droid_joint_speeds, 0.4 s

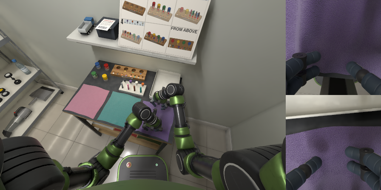R joints -7 3 110 35 -95 122, 487 -111 39, 0 -3 -100, -28 -96 3, 33, tips 0 -25 145, 12 25 146, -12 26 146. L joints -39 -4 118 35 -96 122, 327 -56 39, 0 2 -100, -28 -96 -2, 36, tips 0 27 146, 12 -26 147, -12 -26 147. Torso joints 595. Base. Head 0 57. Camera 102 0 787, 54 0 -84, 0 -100 0

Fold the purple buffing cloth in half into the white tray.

[0.00, -0.03, -0.04, -0.04, 0.11, 0.03, 0.71, 0.000, -0.015, 0.004, 0.000, 0.011, 0.002, 0.000, 0.006, 0.005, 0.02, 0.00, -0.08, 0.02, 0.01, -0.14, 0.71, 0.000, 0.000, 0.000, 0.000, 0.000, 0.000, 0.000, 0.000, 0.000, 0.000, 0.000, 0.000, 0.000, 0.00, 0.00]
